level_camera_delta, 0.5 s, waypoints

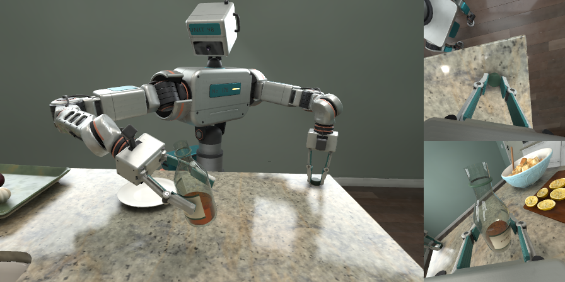R -24 272 498, 86 35 -36, -47 32 -82, 70. L 399 420 897, 0 100 0, 91 0 -42, 32. Camera 444, 1 30 95, 100 -2 0

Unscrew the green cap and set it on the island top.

R426498383528526480490 L500501500500499500526
